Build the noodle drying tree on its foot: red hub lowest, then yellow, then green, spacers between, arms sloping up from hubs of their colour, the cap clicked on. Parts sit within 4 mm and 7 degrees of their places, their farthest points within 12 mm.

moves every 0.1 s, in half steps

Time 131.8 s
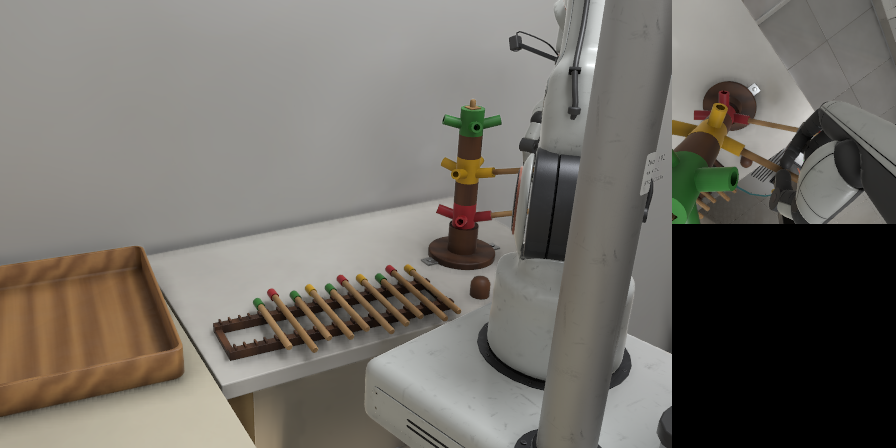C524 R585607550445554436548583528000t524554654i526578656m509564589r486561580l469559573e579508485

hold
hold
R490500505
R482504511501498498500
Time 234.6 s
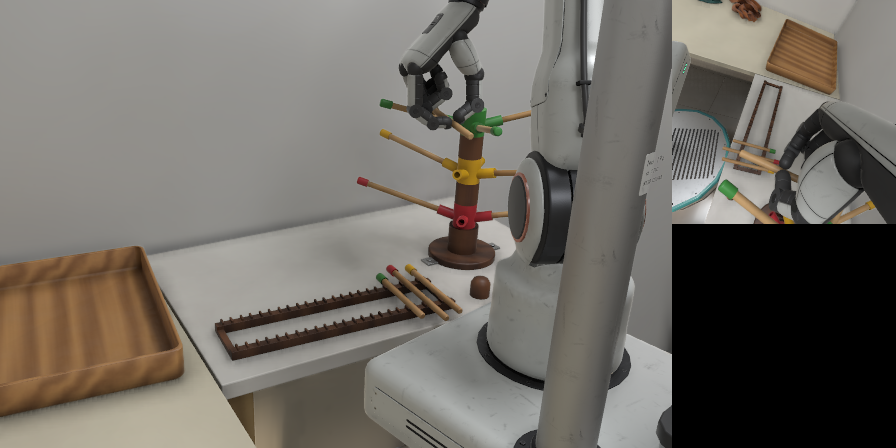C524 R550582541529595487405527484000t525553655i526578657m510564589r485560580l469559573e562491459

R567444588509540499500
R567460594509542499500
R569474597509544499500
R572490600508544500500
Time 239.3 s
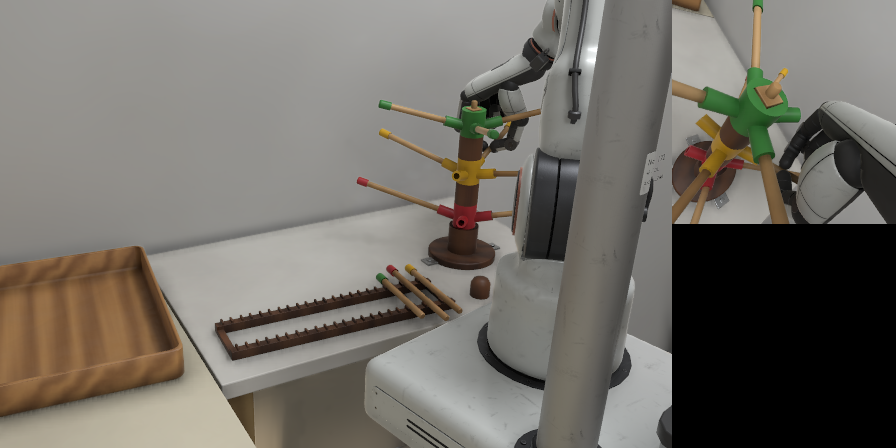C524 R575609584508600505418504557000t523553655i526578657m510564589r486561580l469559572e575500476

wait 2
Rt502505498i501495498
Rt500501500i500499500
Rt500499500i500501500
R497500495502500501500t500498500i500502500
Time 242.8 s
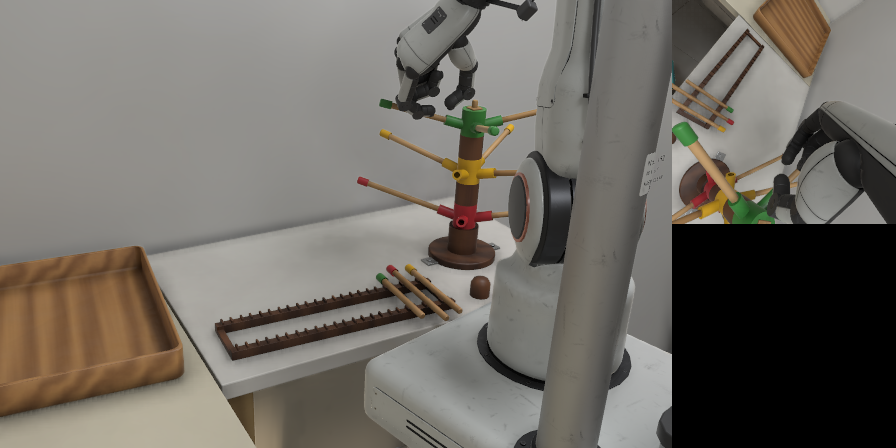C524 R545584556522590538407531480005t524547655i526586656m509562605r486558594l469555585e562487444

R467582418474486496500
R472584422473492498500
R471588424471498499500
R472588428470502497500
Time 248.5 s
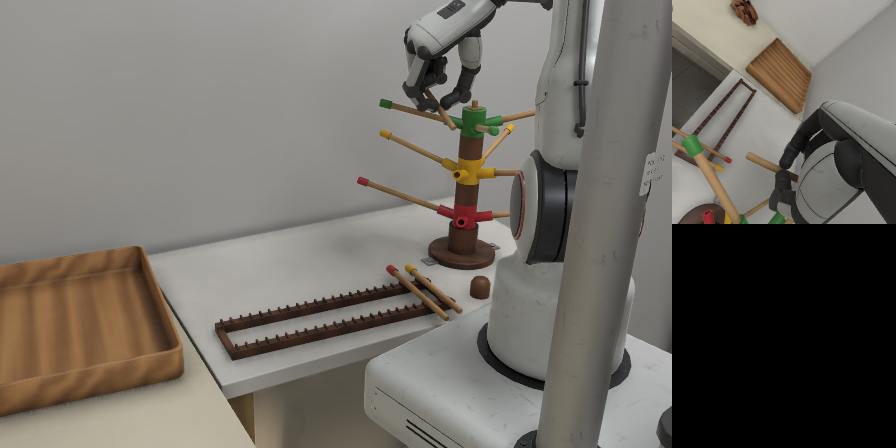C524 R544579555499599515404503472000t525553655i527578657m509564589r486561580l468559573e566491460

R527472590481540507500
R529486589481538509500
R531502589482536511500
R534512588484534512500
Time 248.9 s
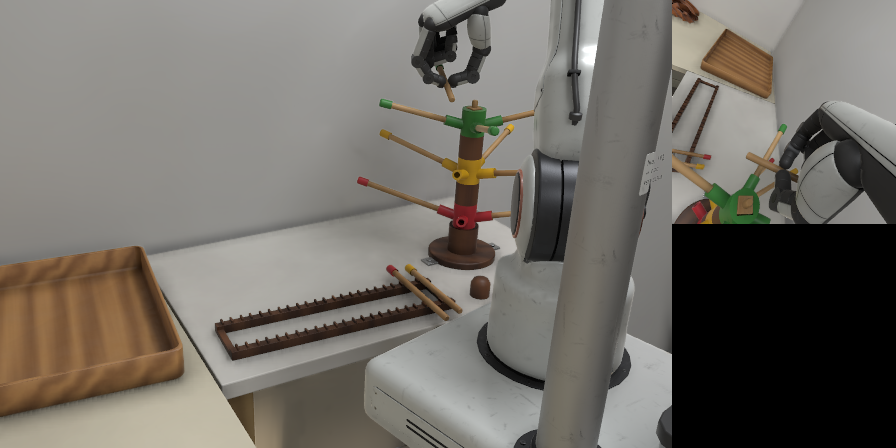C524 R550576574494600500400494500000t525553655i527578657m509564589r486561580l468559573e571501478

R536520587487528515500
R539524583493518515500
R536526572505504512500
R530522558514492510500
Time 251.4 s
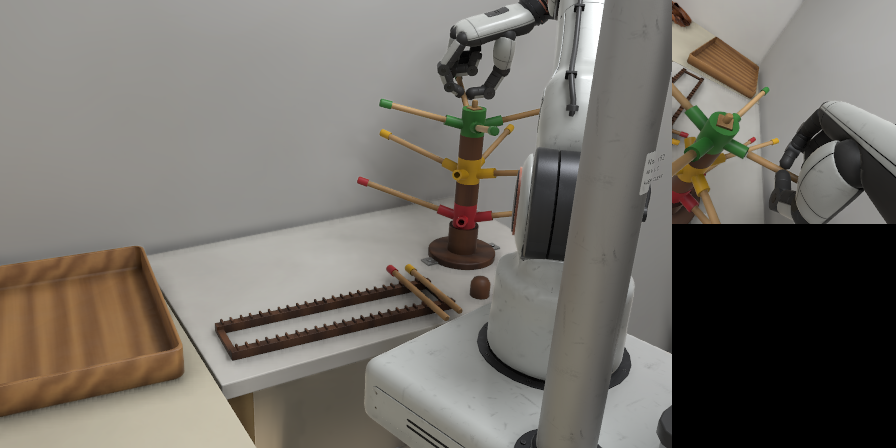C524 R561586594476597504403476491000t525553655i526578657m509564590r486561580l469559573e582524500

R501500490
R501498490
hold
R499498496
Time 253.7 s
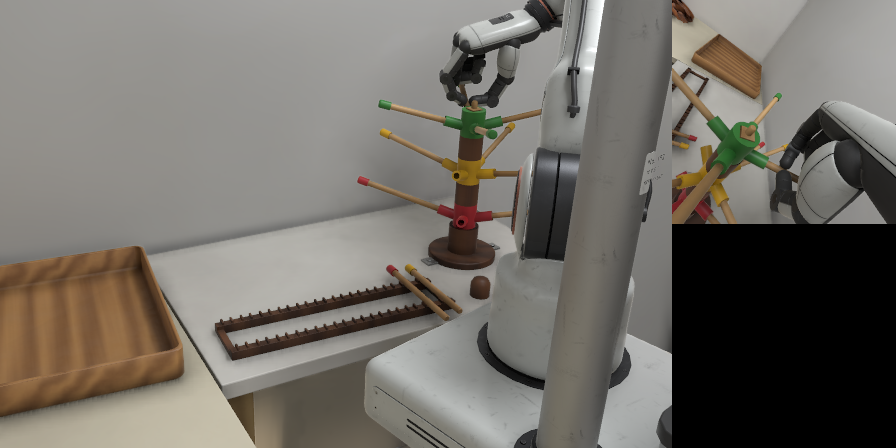C524 R561587584476597508403477492000t523553655i526578657m509564589r485561580l469559572e580512490

hold
Rt500498500i500502500
Rt500497500i500503500
Rt500494500i499507500m500499504r500499502l500499502
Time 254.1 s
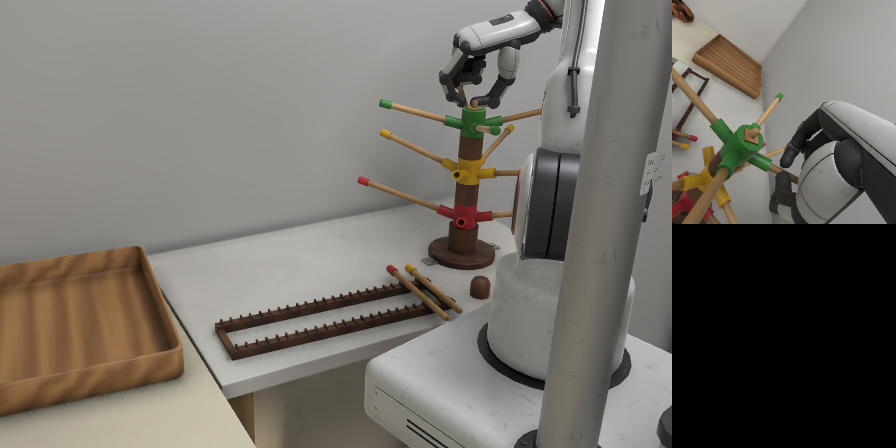C524 R562588584476597508403477492001t523551655i526581657m509564589r485561580l469559573e580512490

Rt501496500m500498509r500500505l500499504
Rt501498500m500497511r500499506l501498504
Rm500499510r501495507l501498508
Rm500500507r501496506l501498506
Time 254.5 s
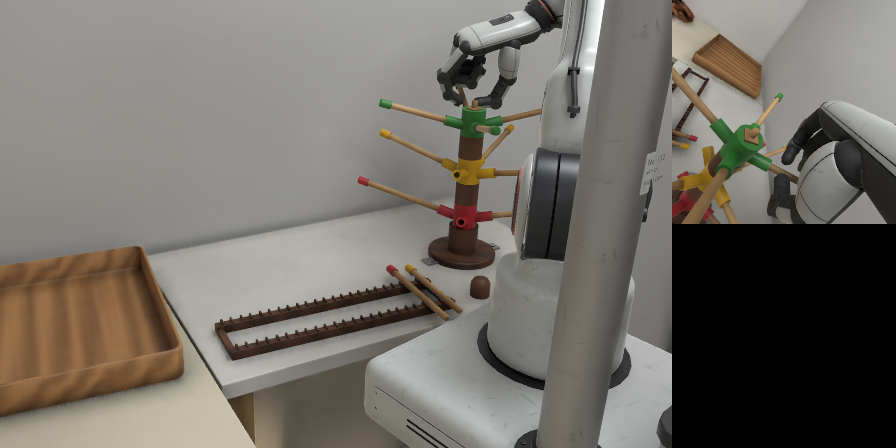C524 R562588584476597508403477492005t524547655i525586657m509561602r486557588l469556580e580512490

Rm500500503r500499506l500500504
Ri500499499m500501503r500501505l501500502
Rr500500503l501500502
R501494498r500500502
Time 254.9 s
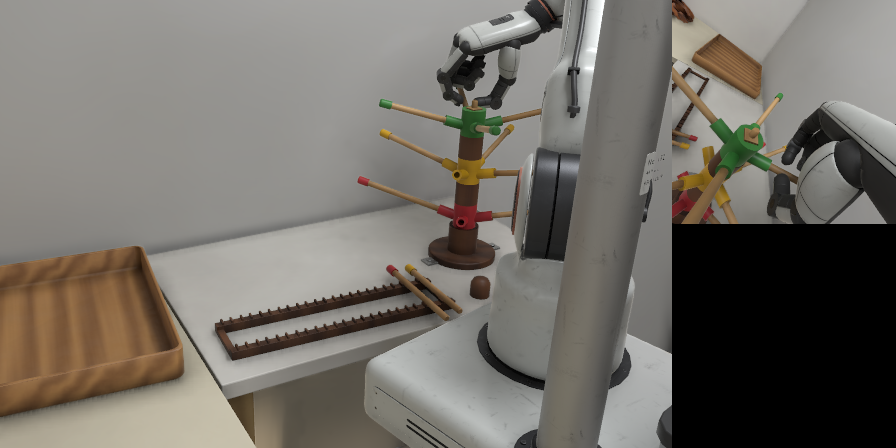C524 R562588584476597508403477492005t524547655i526586656m509562605r486557593l470556583e580512490

R503482499l500499502
R506468500
R506464500503500499500
R505474497503498497500l501500500
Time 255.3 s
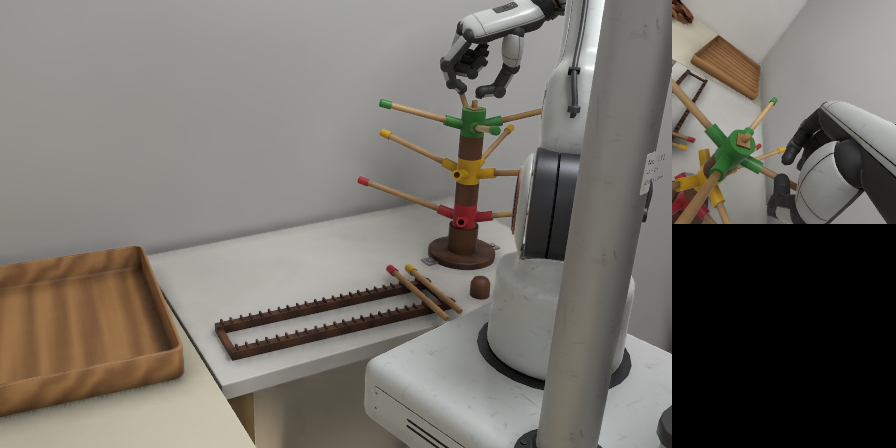C524 R563582585477597509403478492005t524547655i526586656m509562605r486557594l469555585e581512489

R496486492507494492500
R485492487510492486500
R467492471514486481500
R453492454515478478500
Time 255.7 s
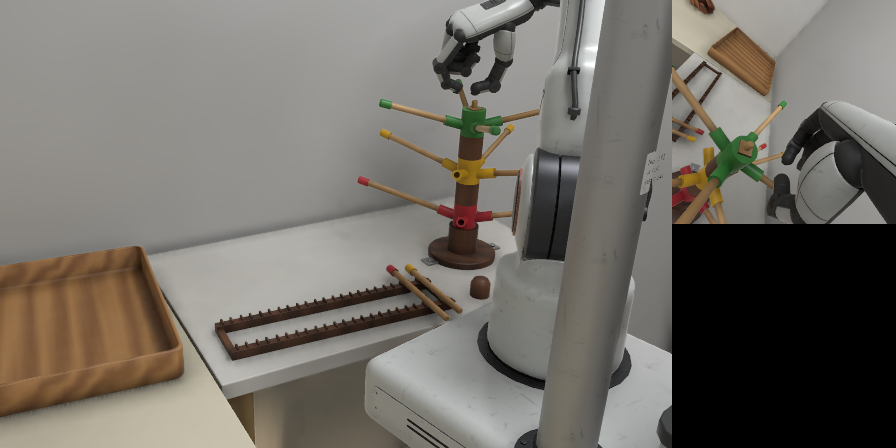C524 R559580581487598516402490482005t524547655i526586656m509562605r486557594l470555585e576506484

R437490439515474478500
R428492428512472481500
R427500417508472481500
R435514413501474484500
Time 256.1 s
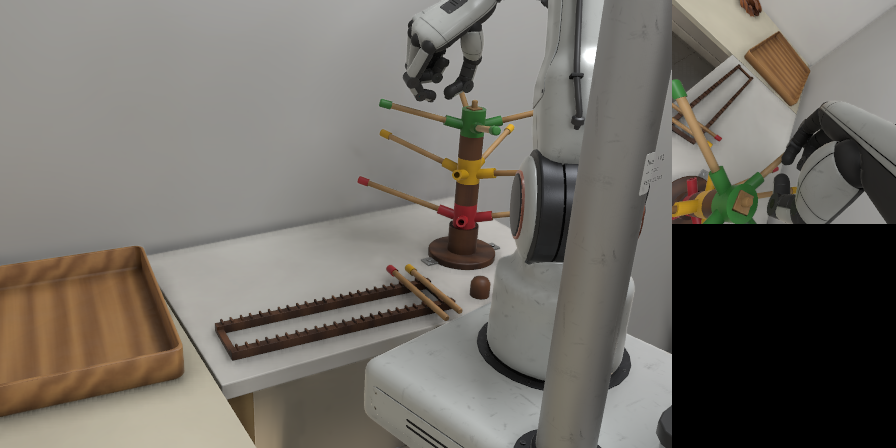C524 R544581566498597523408507462005t524547655i526586656m509562605r486557594l470555585e567496469

R450534411496478486500
R466554414493482489500
R477570418488490490500
R487578427485498489500
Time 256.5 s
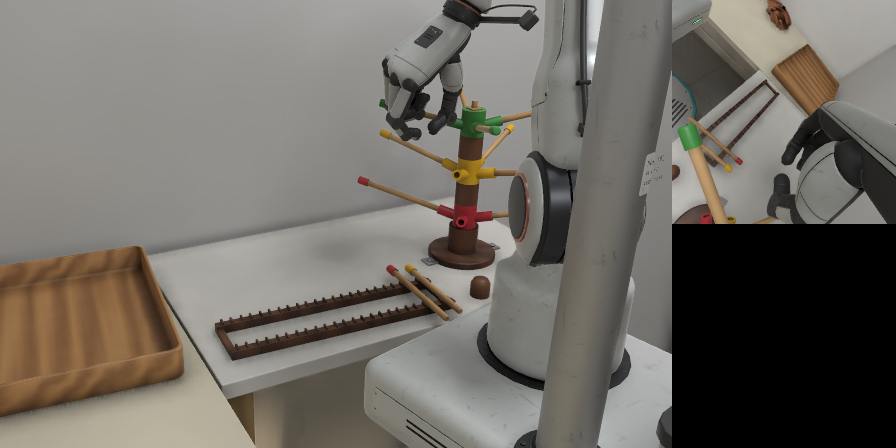C524 R538593547505598518413514452005t524547655i526586656m509562605r486557594l470555585e562491459

R492582432481506488500
R493586433481510488500
R495586436481512486500
R496586438483512486500
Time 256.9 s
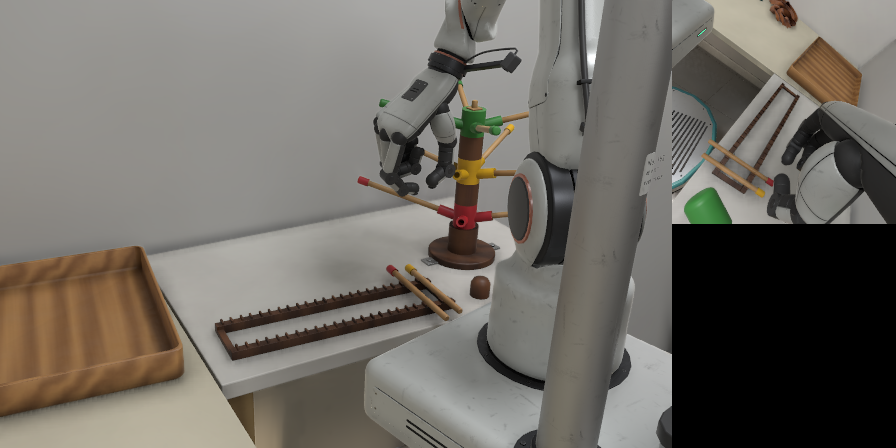C524 R537613533517598503411517457005t524547655i525586656m509562605r486557594l470555585e560492461

R496590438483510486500
R496588440486510485500
R497586449492508485500
R497582457495504488500
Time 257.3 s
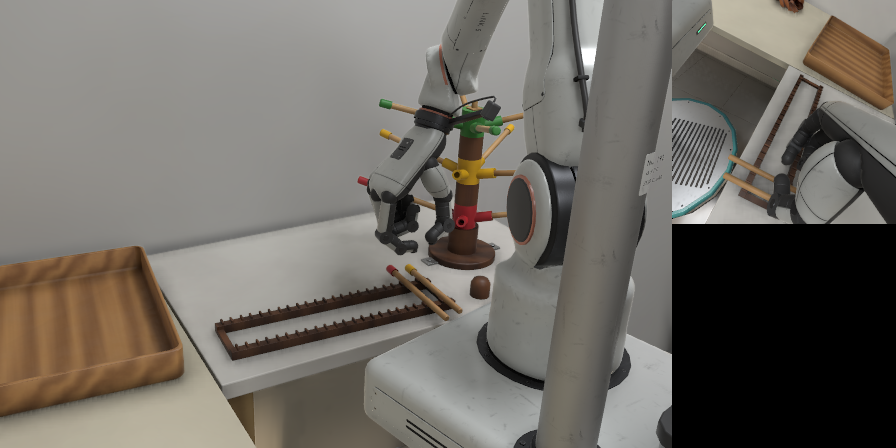C524 R537633521528596493411523461005t524547655i526586656m509562605r486557594l470555585e558494467

R498570474499500491500
R499558489
R501542498
R503528499504500501500
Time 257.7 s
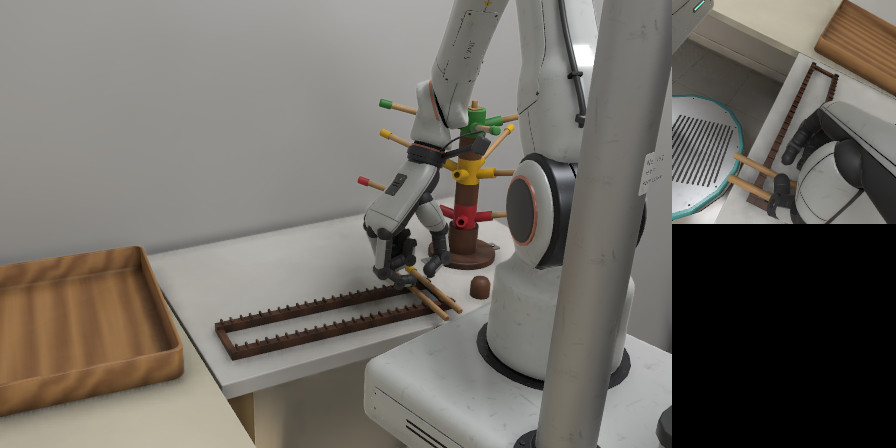C524 R537644519531595492412526461005t524547655i526586656m509562605r486557594l470555585e555498474

R500512500
hold
R501498498
hold
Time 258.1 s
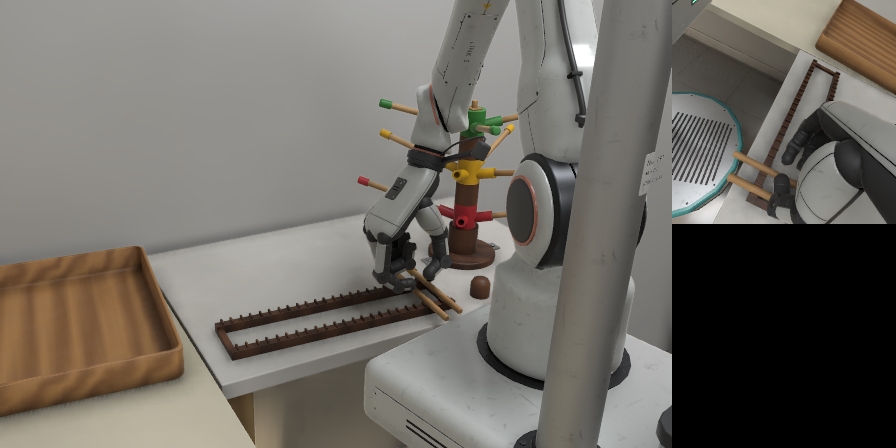C524 R536646518531595494412526461005t524547655i526586656m509562605r486557594l470555585e555499475

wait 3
R502500501
hold
hold
R501498498
hold
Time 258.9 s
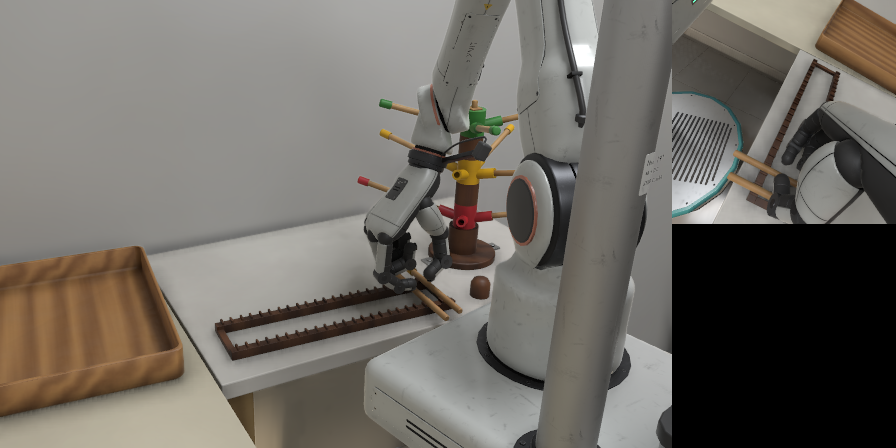C524 R537646519531595494412526461005t524547655i526586656m509562605r486557594l470555585e555499475

R501504498
R503512499
R504518499
R502520501
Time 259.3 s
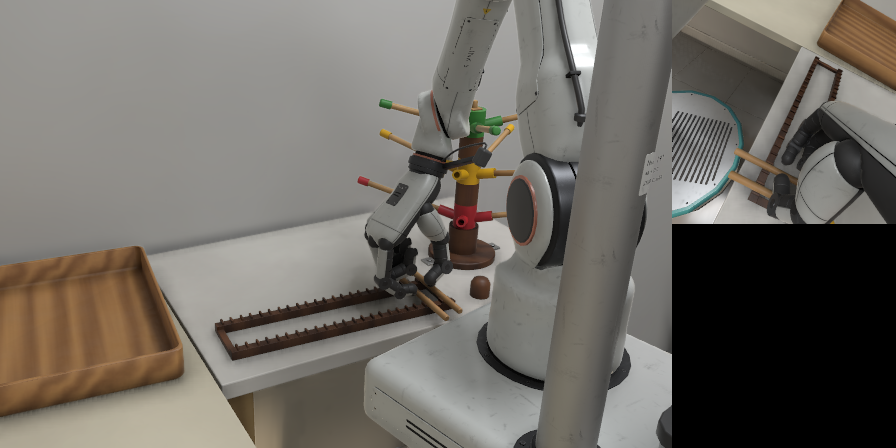C524 R537649519531595493412526461005t524547655i526586656m509562605r486557594l470555585e555500476

R500520500
R501516498
R501510498
hold
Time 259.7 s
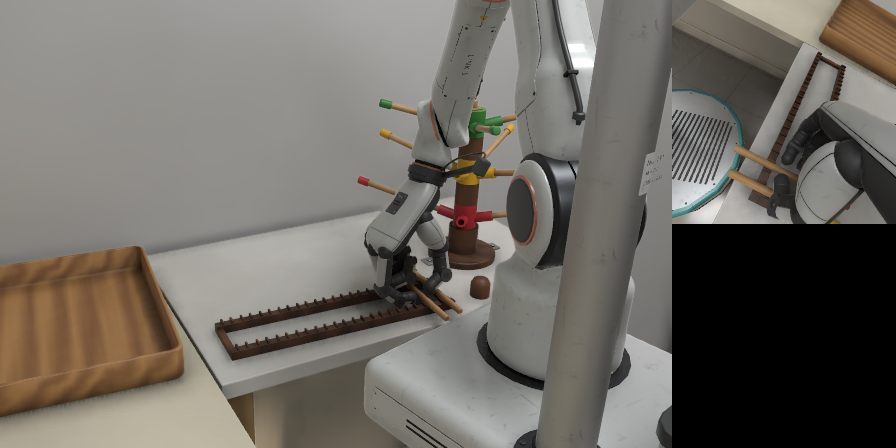C524 R537652519531595493412526461005t524547655i526586656m509562605r486557594l470555585e555501479

hold
hold
Rt500505500i500495500
hold
Ri500495500
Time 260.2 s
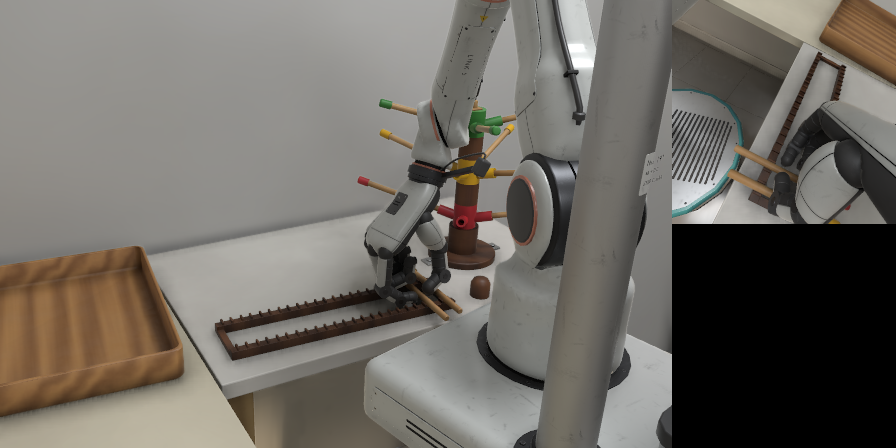C524 R537652519531595494412526461000t524551655i526582657m509562605r486557594l470555585e555501479

Rt500503500i501495500
Rt500503500i501495500
Rt500503500i501495500
Rt500501499i500499499r500500499
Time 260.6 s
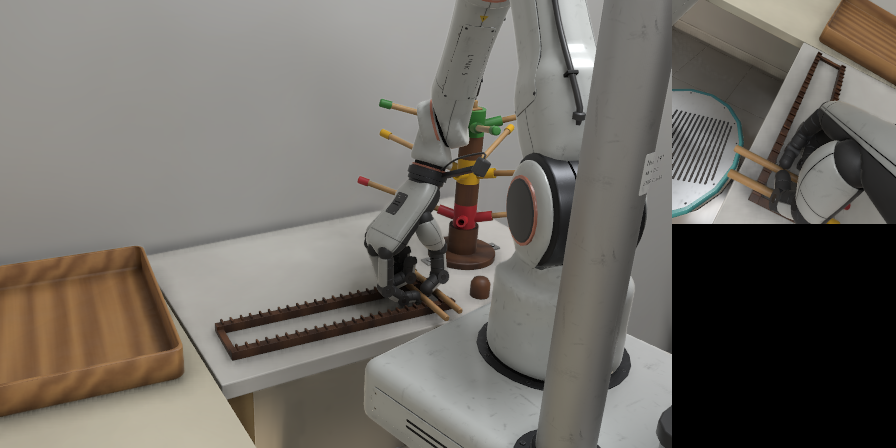C524 R537652519531595494412526461000t524553655i526578657m509562605r486557594l470555585e555501479

Rt500503497i500497497m500500497r500500497l500501498
Rm500499495r500500496l500500496
Rt501505498i501495498r500500496
Rt501506498m500500495r500500496l501501496
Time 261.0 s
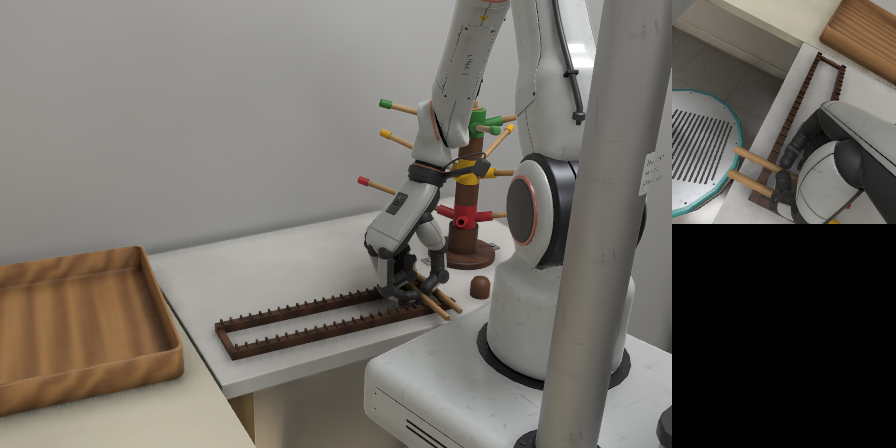C524 R537652519531595494412526461000t524553654i526578656m509561601r486557590l470556581e555501479

Ri501494498m500500496r500501496l501501497
R500490500m500500496r500500496l501501497
R500476500t501505498i501495498m500500496r500501496l500501497
R500468500499502497500m500500496r499501496l500501497
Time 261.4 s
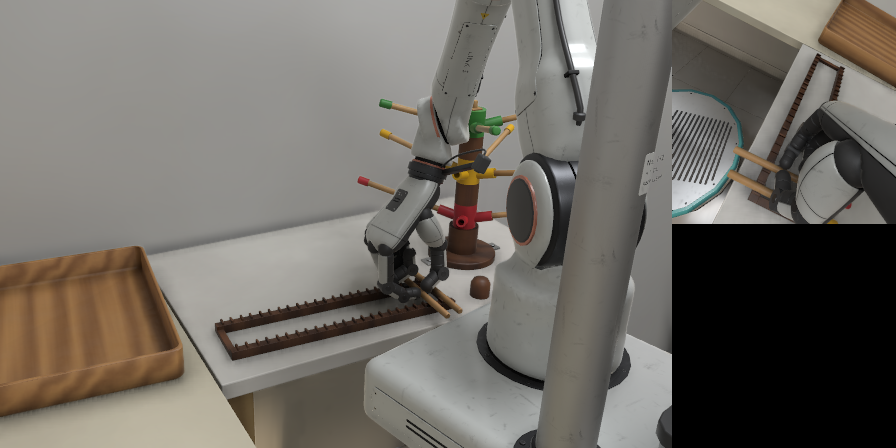C524 R537650519531595494412526461000t524553655i526578657m509562596r486557585l470557577e555500477

R500470500500506494500m500500496l500501497
R499476502500512485500m500501497r499501497l500501497
R501478503501520475500m500501497r500502498
R502478507504532468500t501506497i501494497m500502498r500502498l500501498
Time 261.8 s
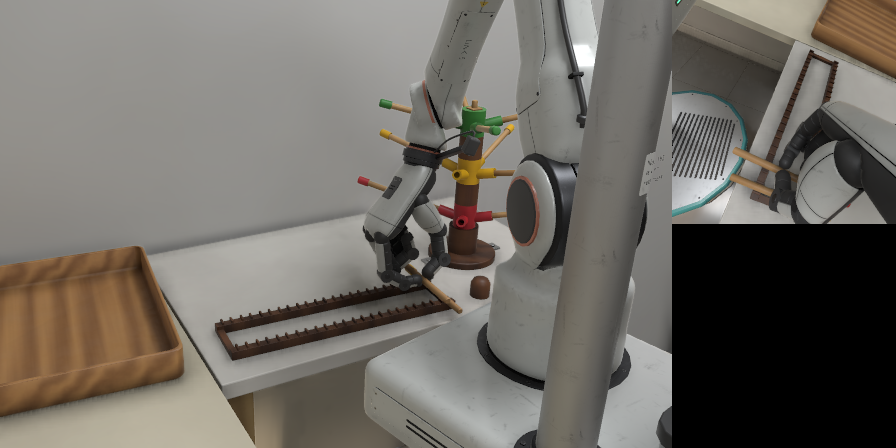C524 R538644519540591490412536469000t524553655i527578657m509563591r486559582l469559574e554498473

R504480508505540464500t501507497i501493496m500501498r500502498
R508482509505546462500t501508497
R508484509507550463500t501509496i501492495
R508484509509550463500t501510496i501491495
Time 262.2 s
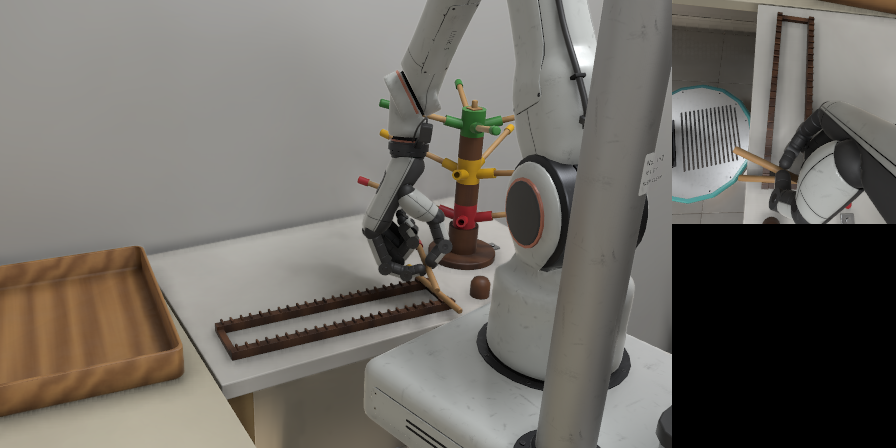C524 R540640520558578476420560501000t525553655i526578657m510564590r486560580l469559572e550497471

R510486507511550464500t501510495
R510488507513548466500
R511488505515550465500
R511486505517550465500
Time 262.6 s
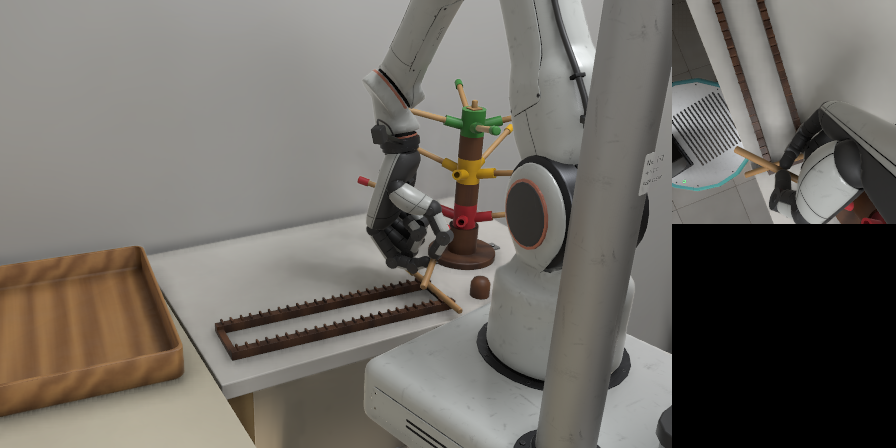C524 R542636521564565458445576533000t524553655i526578657m510564590r486560580l469559572e548498471

R511486505519548466500
R511488505521548467500
R510488503523548467500
R510488503524546470500
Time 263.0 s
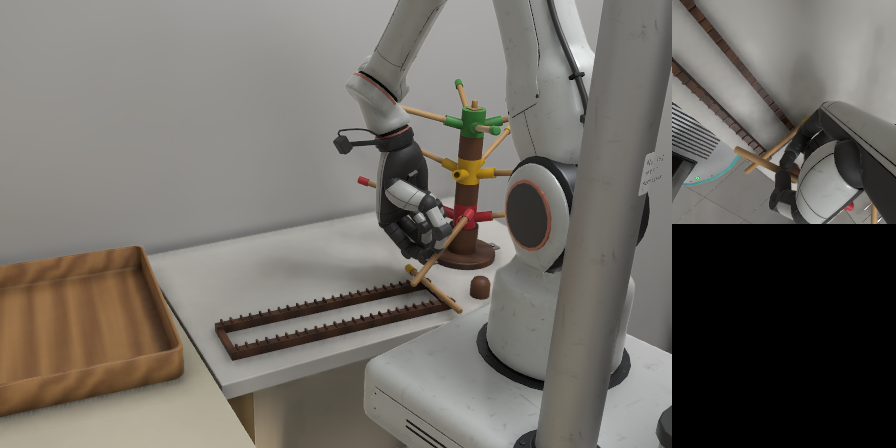C524 R544633522559557443482578560000t524553655i526578657m510564590r486560580l469559572e545499472

R510488503526546470500
R510488503526546470500
R510488503528546471500
R510488503530546472500
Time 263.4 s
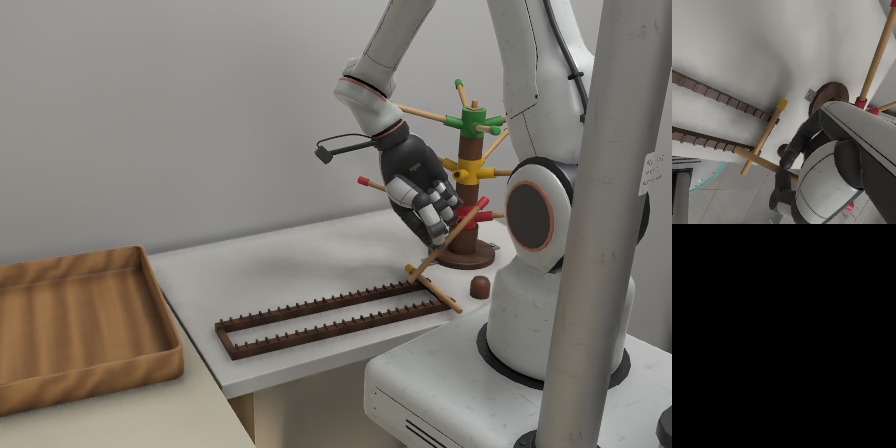C524 R546631523549558435522563574000t524553655i526578657m510564590r486560580l469559572e543499472

R510488503529546473500
R510490503532546472500
R510490503532546472500
R508490502533544475500
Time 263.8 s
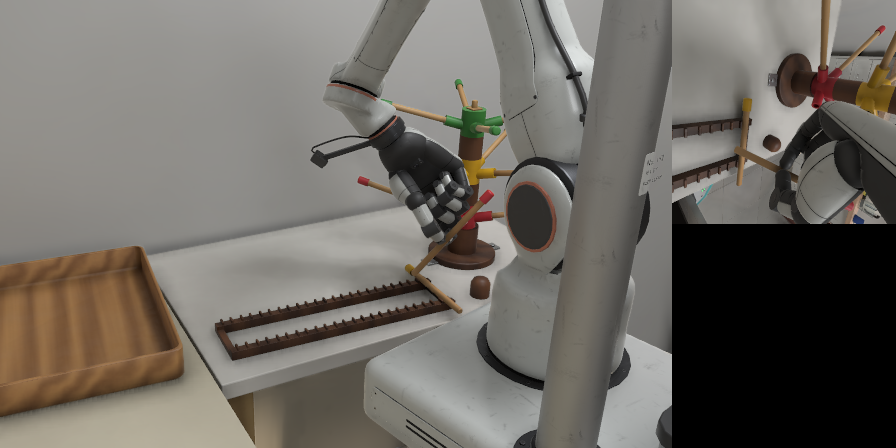C524 R547629524537566435558538572000t524553655i526578657m510564590r486560580l469559572e541500473

R508490500535544475500
R510492501535544473500
R510494503537542476500
R508494502537542476500
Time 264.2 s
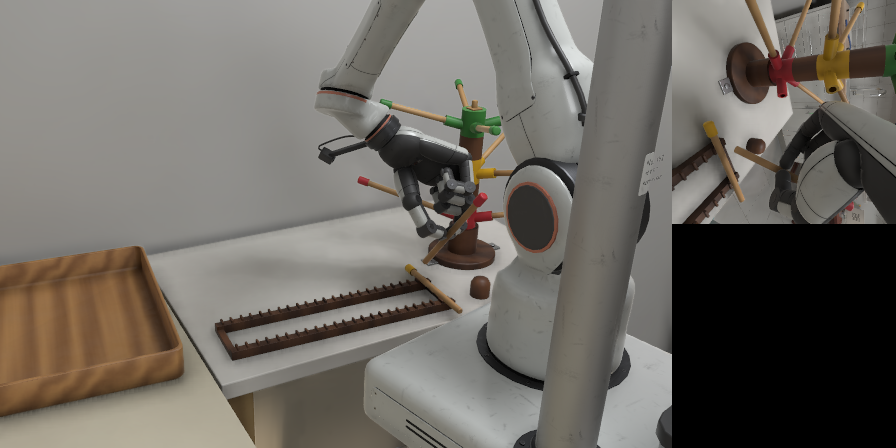C524 R548628526529578444584507554000t524553655i526578657m510564590r486560580l469559572e539501474

R508494502539540476500
R508496502539540476500
R508496502541540477500
R505498504541538477500
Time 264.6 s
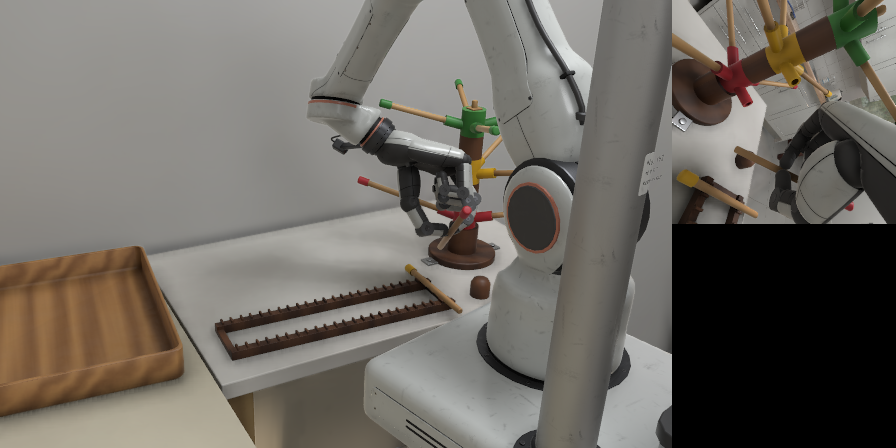C524 R549627527529588461595479523000t524553655i526578657m510564590r486560580l469559572e537504476

R505498504541536477500
R505498504538532480500
R504500501534526483500
R503500503526520489500
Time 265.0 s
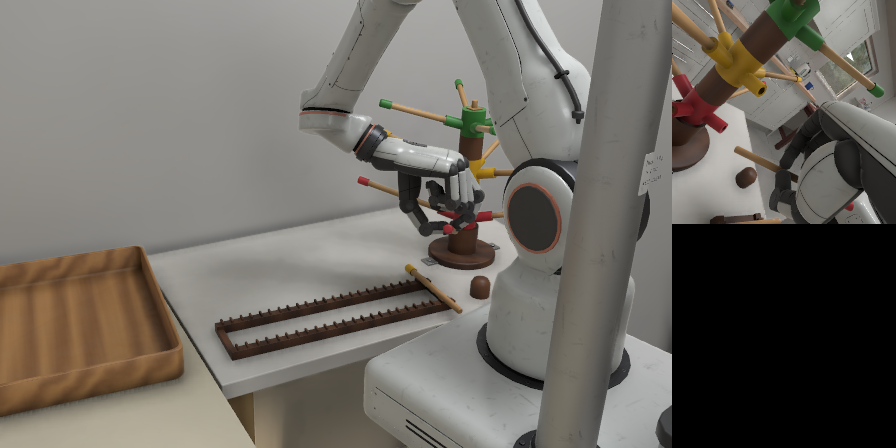C524 R550627530535592480593463491000t524553655i526578657m510564590r486560580l469559572e534506478

R506502508517514493500
R508504515510508495500
R509506519
R507504517t501508496i502492495m500501499r500501499
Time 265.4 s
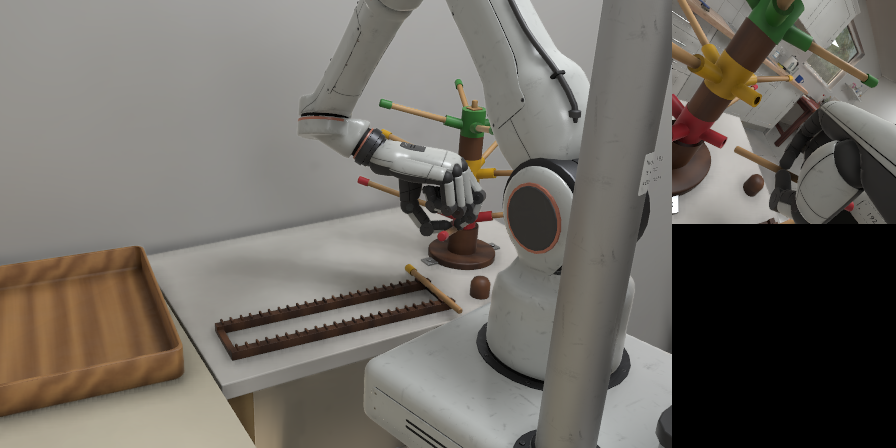C524 R552628533537592486590461481000t524553655i526578657m510564590r486560580l469559572e533509481

Rt500505498i501494497
Rt501504498i501495497
Rm500499501r499500500
hold
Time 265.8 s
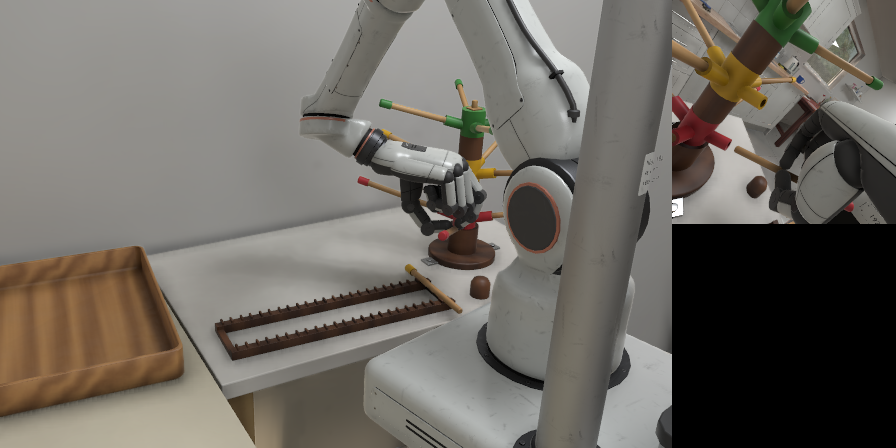C524 R552629534537592486590461481000t525553655i526578657m510564589r486561579l469559572e533509481

R502500501504498501500t500505498l501500501
R505500504506494500500
R505500506506494500500
R503500503504496501500
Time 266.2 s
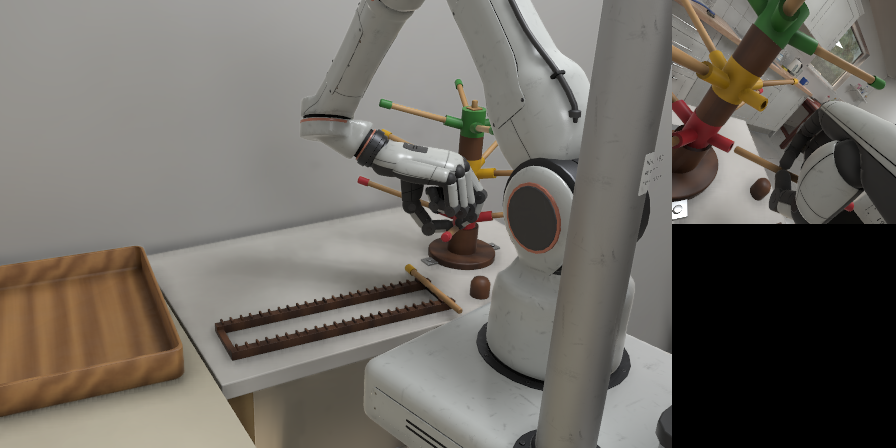C524 R553629535538592490591461483000t524553655i526578657m510563590r485561580l469559573e533508480

R503502503
R503502505
R504500508
R504500508
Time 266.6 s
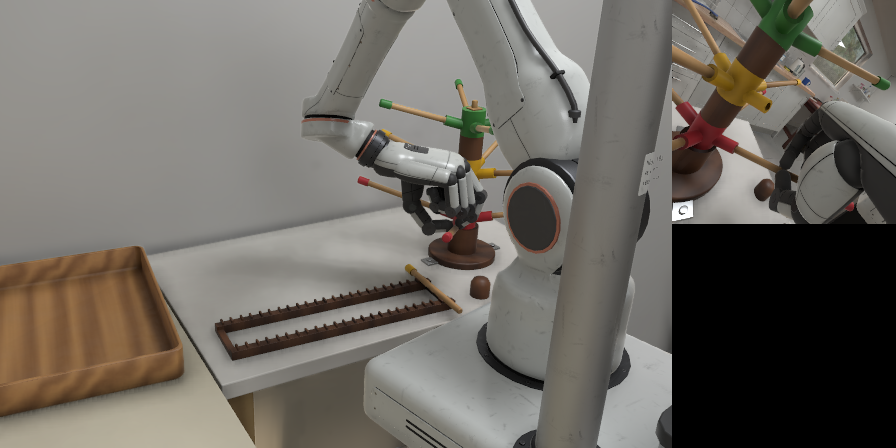C524 R553629537537592491591462483000t524553655i526578657m510563590r485561580l469559573e533508481

hold
R504500501
hold
Rt501506497i501494497
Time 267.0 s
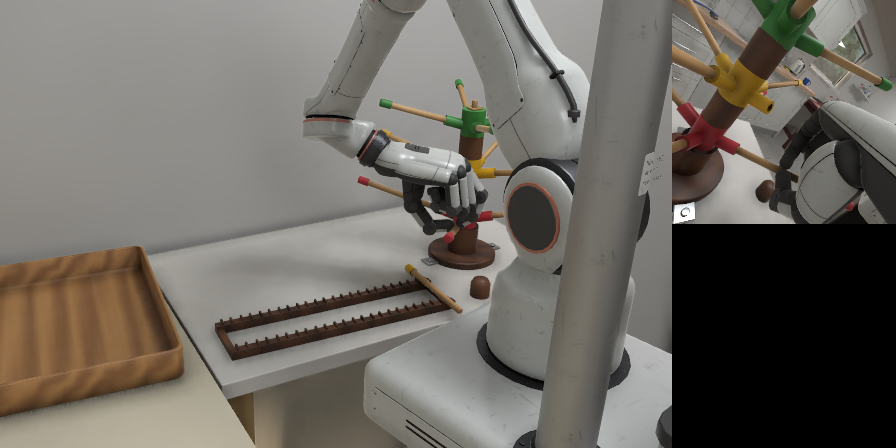C524 R553630537537592491591462483000t524553655i526578657m510563590r485561580l469559573e533509481

Rt501507497i501493496
R503500505t501508496i501492495l500500499
R505502516498502499500t502509496i502491495m500501499
R507504523
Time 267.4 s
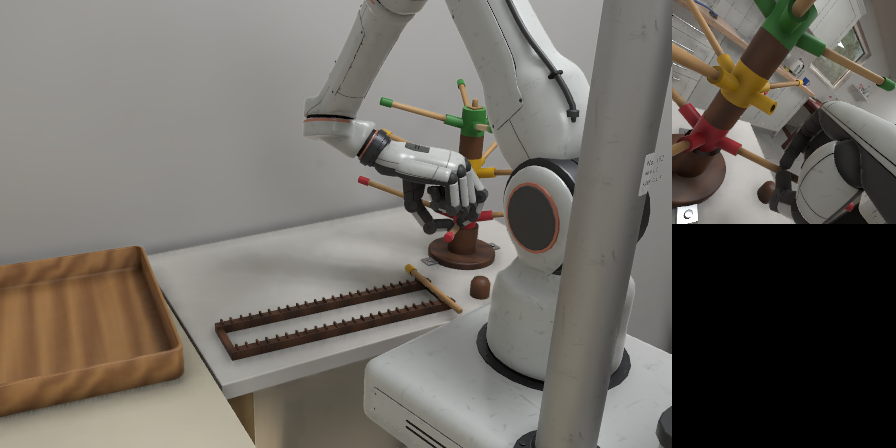C524 R554630539537592490591461483000t524553655i526578657m510564589r485561580l468559572e533510482

R510504528497500501500t502510496
R510504528497500501500
R510504528
R508502521499500502500
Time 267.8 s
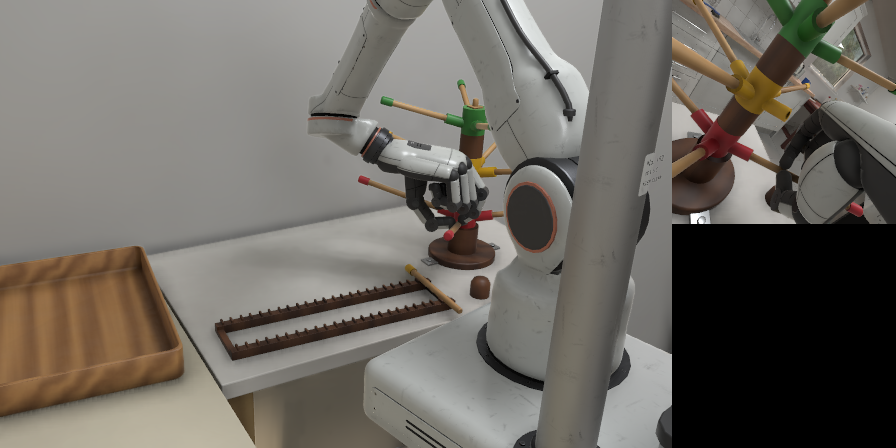C524 R555631544537592488591461483000t523554655i526578657m510564589r485561580l468559572e534512486

hold
R503500505500500500500
hold
hold
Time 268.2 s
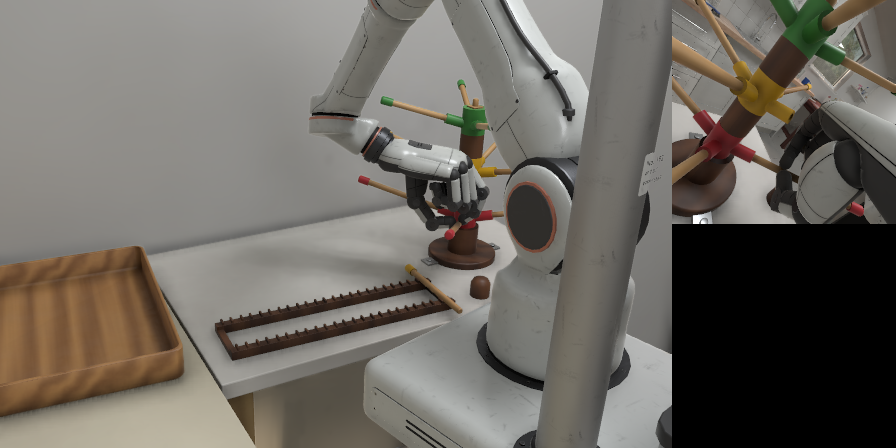C524 R555631544537592488591462483000t523554655i526578657m510564589r485561580l468559572e534513486

R506502514t504512494i502488493
R507506523t504513494i502487493
R510508528
R511506526498500499500
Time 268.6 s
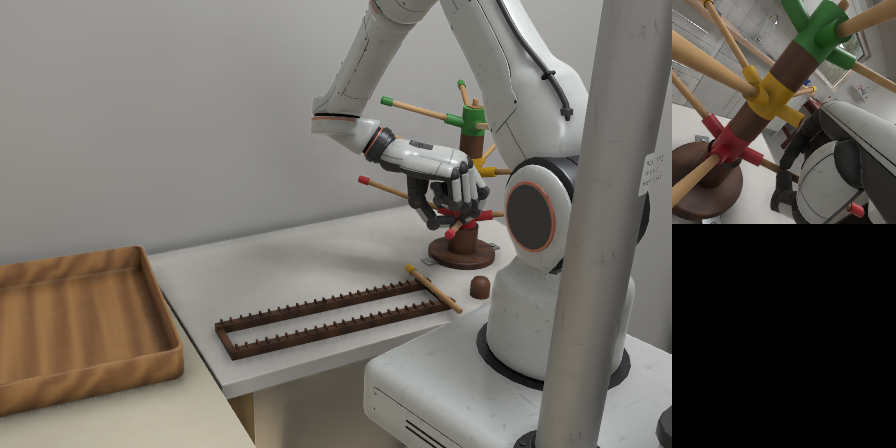C524 R557632548537592487591461483000t523554655i526578657m510564589r485561580l468559572e534515488

R509506526
R507506523
R507504517500500500500
hold
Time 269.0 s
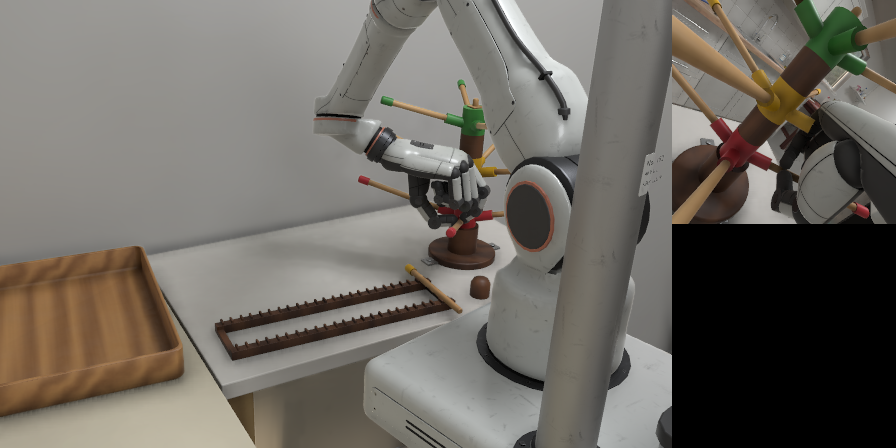C524 R557633550537592486590461482000t522554655i526578657m510564589r485561580l468559572e534517491

hold
Rt504510495i502490494
Rt502503498i501496498
Rt500499500i500501500
R502500507499500502500t500499500
R501500503t500498500i500502500
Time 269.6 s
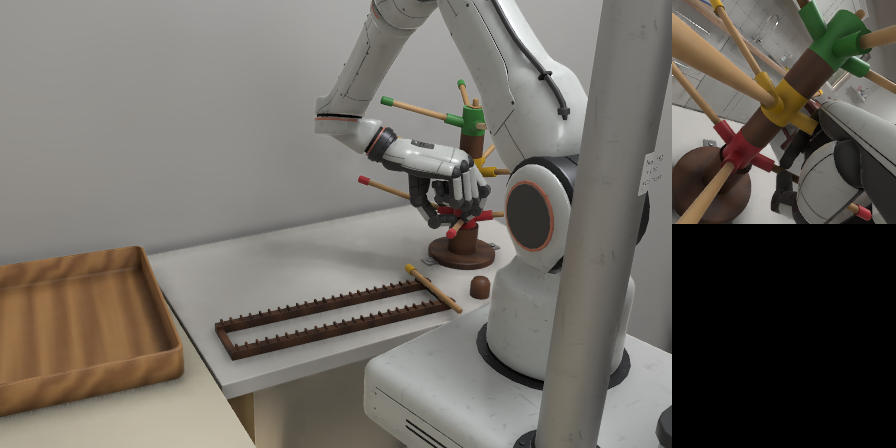C524 R558633552537592487590461482000t522553655i526579657m510564589r485561580l468559572e535517491

Rt500497500i500503500
Rt500494500i499507500m500499503r500499502l500499502
Rt501496500m500499508r500498506
Rm499499508r500498505l501497507
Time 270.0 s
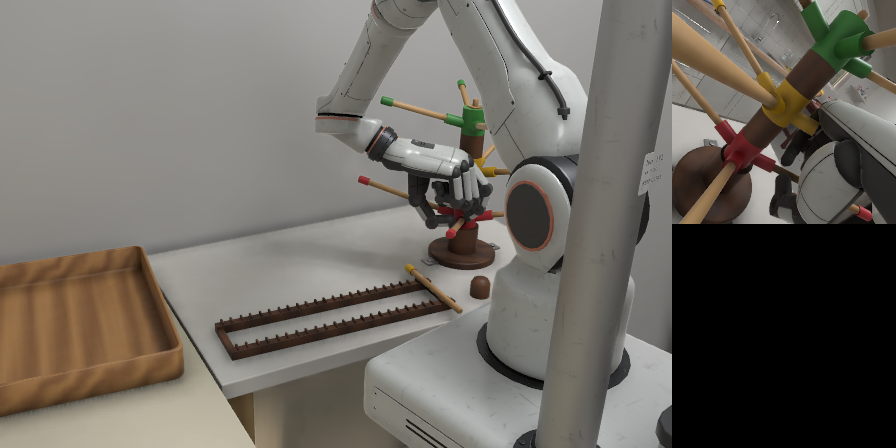C524 R558633552537592486591461482005t522548655i525585657m510563592r485560582l468558574e535517491

Rt502500500i500501499m499500509r500498509l501499504
Rm500499507l502498507
Rm500498506r500499507l501499506
Rm500499505r500500503
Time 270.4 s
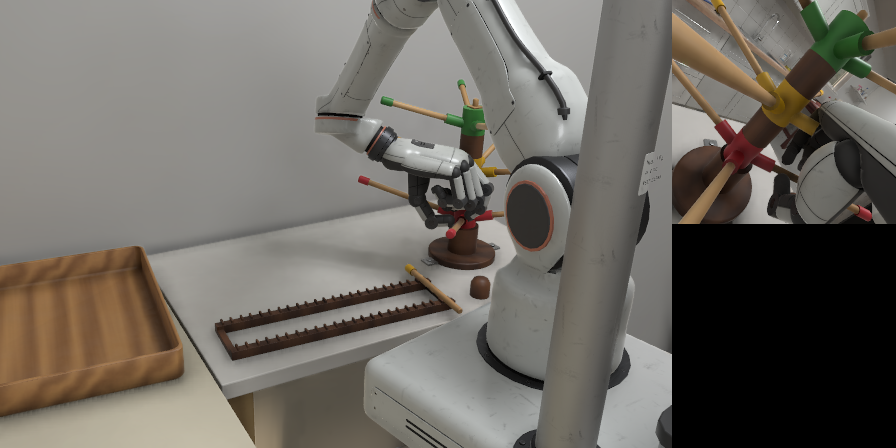C524 R558633552536592486591461482005t524548655i525586657m509562602r485557591l469556582e535517491

Rr500500502
R501496498l501500501
R494484498l501500501
R489470496
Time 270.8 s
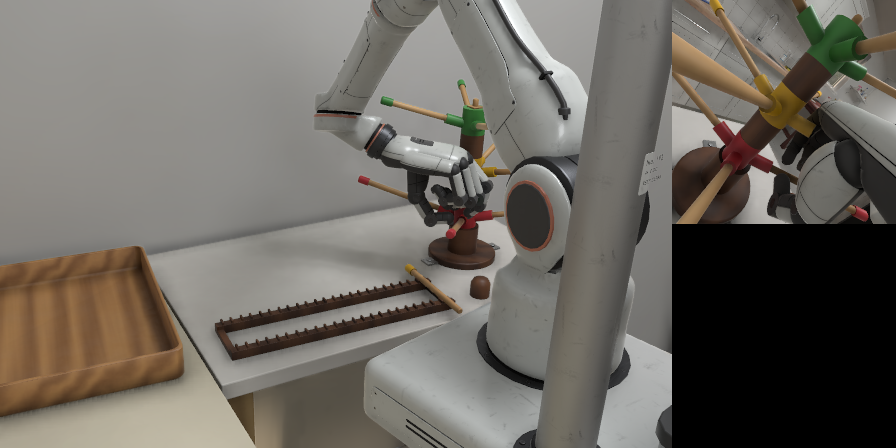C524 R557631552536592486591462482005t524548655i525586657m509561605r486557593l470555584e535517491

R485466495
R483470493499498504500
R477478480495496511500
R469486465488492519500
